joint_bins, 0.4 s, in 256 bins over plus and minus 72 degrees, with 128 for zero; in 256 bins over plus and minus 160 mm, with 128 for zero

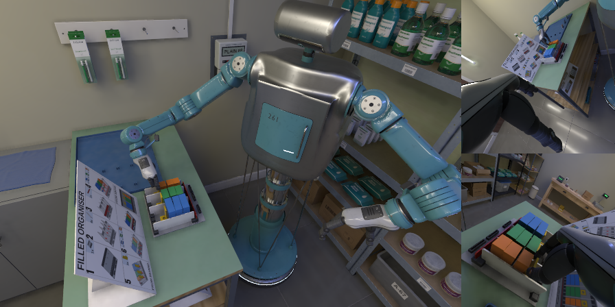R joints 29 40 -14 67 80 -83 -63, 449 -353 91, -17 11 -98, 51 86 0, 10, tips 15 29 124, 15 65 125, 7 44 63. L joints 29 63 -9 109 95 -86 -37, 400 329 302, 0 0 -100, -42 91 0, 96, tips 15 12 123, 21 -106 124, 4 -106 125. Torso joints 449. Base. Camera 886 265 857, -66 -41 -63, -57 82 6

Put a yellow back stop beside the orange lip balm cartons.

128 127 127 124 127 129 125 0 128 128 128 128 128 128 128 128 128 128 128 128 128 128 128 128 255 128 128 128 128 128 128 128 128 128 128 128 128 128
